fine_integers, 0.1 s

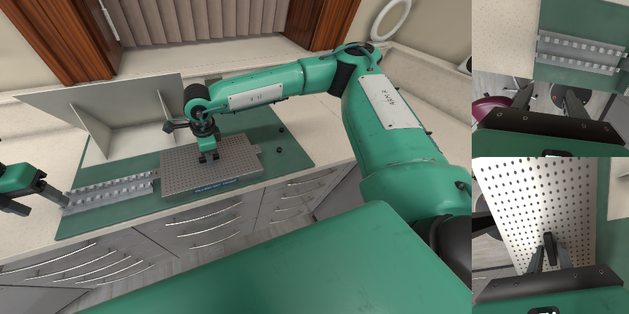R 497 -50 68, 0 0 -100, 100 0 0, 28. L 420 351 134, 0 0 -100, 0 -100 0, 68. Base. Camera 127 -22 510, 60 -20 -77, -31 -95 0
49719,-5001,6765,22239,22184,-56,2764,42032,35112,13367,-31398,65,-61,6776,0,0,0

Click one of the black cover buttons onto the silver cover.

49753,-5299,7734,22241,22185,-60,2764,42050,35094,13374,-31401,65,-62,6776,-3,-8,0
